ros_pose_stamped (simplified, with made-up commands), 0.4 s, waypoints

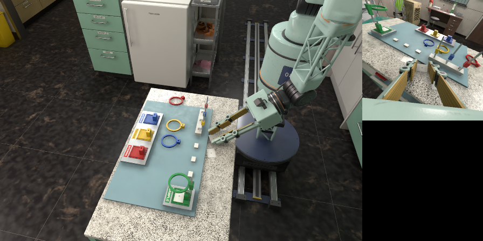R 624 -339 30, 31 -77 -55, -91 -41 7, 40. Base. Camera 1276 -342 788, -67 -15 -73, -21 98 0
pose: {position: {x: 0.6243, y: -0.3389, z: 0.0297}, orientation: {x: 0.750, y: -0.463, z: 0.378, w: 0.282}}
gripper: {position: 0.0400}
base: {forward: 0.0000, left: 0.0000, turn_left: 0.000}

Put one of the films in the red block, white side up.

pose: {position: {x: 0.6643, y: -0.3716, z: 0.0800}, orientation: {x: 0.737, y: -0.496, z: 0.360, w: 0.285}}
gripper: {position: 0.0368}
